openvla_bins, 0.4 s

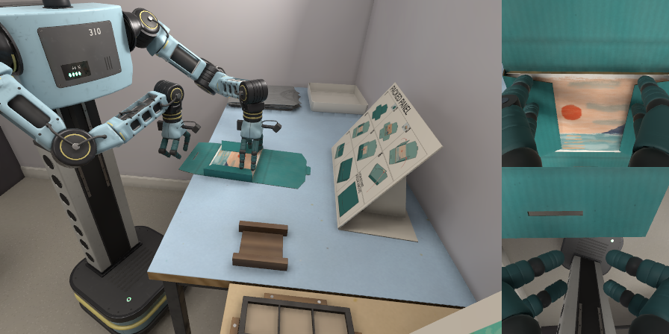R -253 -40 983, -3 83 55, -20 54 -82, 38, tips 19 -27 112, 19 27 112, -19 27 111, -19 -27 112. L 2 -39 960, -2 83 56, -20 54 -81, 112, tips 19 66 131, 19 -66 131, -19 -66 131, -19 66 131. Base. Camera 532, 3 -83 -56

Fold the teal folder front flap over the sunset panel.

132 136 132 128 128 128 87 128 128 128 128 128 128 128 128 128 128 128 128 128 131 129 128 128 128 255 128 128 128 128 128 128 128 128 128 128 128 128 128 128 128
